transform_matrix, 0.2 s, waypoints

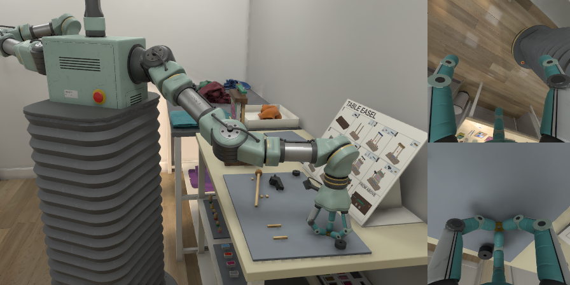R -79 -776 8, 0 0 -100, 41 -91 0, 15, tips 0 -15 133, 14 8 133, -14 8 133. L 322 351 281, -1 0 -100, 0 -100 0, 142, tips 0 82 146, 72 -41 146, -72 -41 146. Base. Camera -999 -752 571, 89 30 -33, 33 -94 2
right matrix: 0.911 0.413 -0.002 -0.079 0.413 -0.911 -0.004 -0.776 -0.003 0.003 -1.000 0.008; gripper: 0.015; thumb: 0.000 -0.015 0.133; index: 0.014 0.008 0.133; middle: -0.014 0.008 0.133
left matrix: 1.000 0.001 -0.007 0.322 0.001 -1.000 0.001 0.351 -0.007 -0.001 -1.000 0.281; gripper: 0.142; thumb: 0.000 0.082 0.146; index: 0.072 -0.041 0.146; middle: -0.072 -0.041 0.146
base: 0.000 0.000 0.000

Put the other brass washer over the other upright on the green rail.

right matrix: 0.912 0.411 -0.001 -0.079 0.411 -0.912 -0.002 -0.776 -0.002 0.001 -1.000 0.008; gripper: 0.000; thumb: 0.000 -0.013 0.130; index: 0.009 0.005 0.129; middle: -0.009 0.005 0.129
left matrix: 1.000 0.000 -0.007 0.322 0.000 -1.000 0.000 0.350 -0.007 0.000 -1.000 0.281; thumb: 0.000 0.083 0.147; index: 0.071 -0.041 0.146
